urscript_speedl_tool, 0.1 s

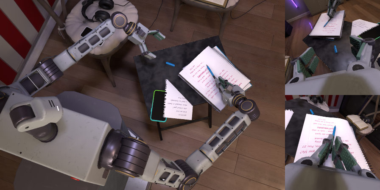R 285 1358 536, -38 52 77, 89 -1 45, 8. L -15 1288 700, 75 57 -34, -41 0 -91, 100. Camera 2085, -6 94 33, 100 7 0

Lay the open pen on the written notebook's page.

speedl(in_tool([0.001, -0.002, 0.006, -0.01, -0.02, -0.03]), a=5) # right
rq_move(190) # right
speedl(in_tool([0.000, 0.000, 0.000, 0.00, 0.00, 0.00]), a=5) # left
rq_move(26) # left
